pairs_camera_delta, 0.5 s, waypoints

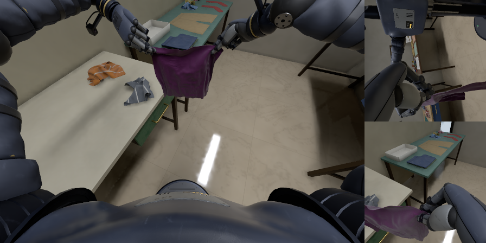R 119 -259 442, -56 36 75, 18 -83 53, 0, tips 17 40 125, 23 49 125, 6 46 125, -10 43 56, -22 42 51. L -114 -260 442, 72 20 66, -25 -81 52, 0, tips 13 -45 124, 25 -47 125, 7 -54 128, -10 -43 56, -22 -42 51. Base. Head 0 57. Camera 1402, 0 -54 -84

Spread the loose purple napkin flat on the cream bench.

R: position x=-3 y=-1 z=+1 rotation rx=-0.1 ry=+0.1 rz=+0.0 thumb thumb_x=+1 thumb_y=+31 thumb_z=-15 index index_x=-5 index_y=-15 index_z=-7 middle middle_x=-2 middle_y=-13 middle_z=-9 ring ring_x=+0 ring_y=+0 ring_z=+0 little little_x=+0 little_y=+0 little_z=+0 | L: position x=-3 y=-1 z=+2 rotation rx=-0.1 ry=+0.0 rz=-0.1 thumb thumb_x=+6 thumb_y=-27 thumb_z=-13 index index_x=-6 index_y=+13 index_z=-6 middle middle_x=-3 middle_y=+19 middle_z=-11 ring ring_x=+0 ring_y=+0 ring_z=+0 little little_x=+0 little_y=+0 little_z=+0 | base forward=+5 left=+0 turn_left=+8.6
